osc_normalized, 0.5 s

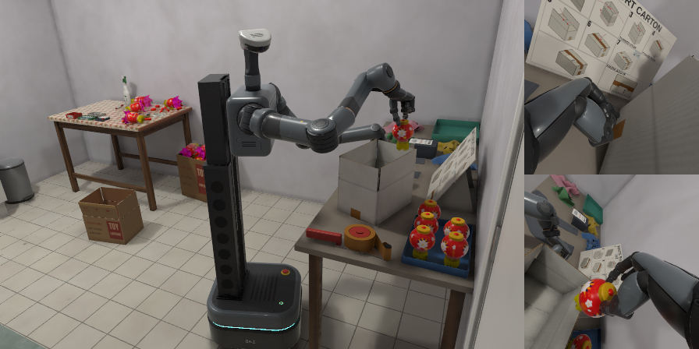R 637 -62 382, 21 -11 -97, 71 70 8, 23, tips 17 17 124, 25 67 125, 6 45 64, -14 43 56. L 661 103 95, -21 -88 -43, -97 12 23, 0, tips 23 -44 81, 24 -47 124, 6 -44 75, -13 -41 67. Base. Camera 325 -1570 820, -15 90 -40, 99 14 -5

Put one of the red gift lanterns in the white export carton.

[-0.082, 0.181, -0.532, -0.007, -0.052, 0.357, 0.85, 0.000, 0.000, 0.000, 0.000, 0.000, 0.000, 0.000, 0.000, 0.000, 0.000, 0.000, 0.000, 0.000, 0.000, 0.000, 0.000, 0.000, 0.000, 1.00, 0.000, 0.000, 0.000, 0.000, 0.000, 0.000, 0.000, 0.000, 0.000, 0.000, 0.000, 0.000, 0.000, 0.000, 0.000]
